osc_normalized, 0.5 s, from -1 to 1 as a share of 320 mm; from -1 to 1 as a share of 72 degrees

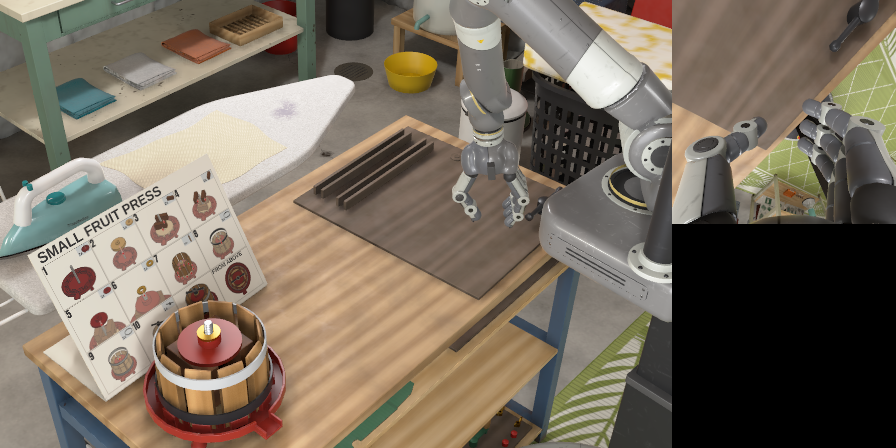R 397 -41 125, -11 -9 -99, -71 -69 14, 44, tips 0 -35 175, 30 32 178, 0 32 178, -30 32 178. Base. Camera -522 1233 1266, 59 -53 -61, -67 -74 0

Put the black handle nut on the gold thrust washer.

[0.022, -0.419, -0.051, 0.038, -0.063, -0.324, 0.37, 0.000, 0.000, 0.000, 0.000, 0.000, 0.000, 0.000, 0.000, 0.000, 0.000, 0.000, 0.000, 0.000, 0.000, 0.000]
